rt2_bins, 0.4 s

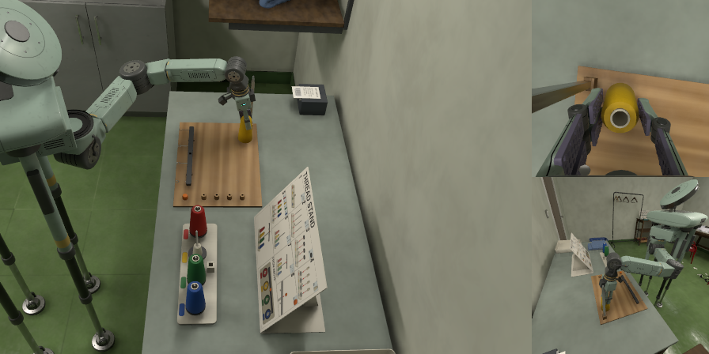R 841 80 903, 20 -5 -98, -22 -97 0, 43. Base. Camera 230 -1210 2187, 33 58 -74, 91 -41 8

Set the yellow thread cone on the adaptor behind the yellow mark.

0 125 125 150 128 128 128 180 128 128 128
